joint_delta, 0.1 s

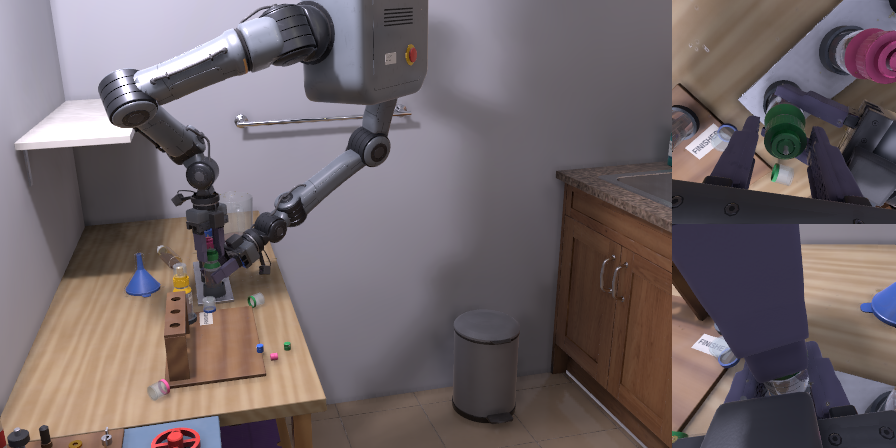R joints 13 2 -67 61 -13 5 7, 323 236 62, 24 90 -38, 97 -26 0, 40. L joints 67 49 -111 112 -58 -28 -38, 321 234 119, 0 0 -100, -10 -100 0, 45. Torso joints 656. Base. Camera -843 1400 717, 53 -79 -31, -84 -55 -3

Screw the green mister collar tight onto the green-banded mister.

R500500500500500500500491 L472508537499483490764500 B500500500
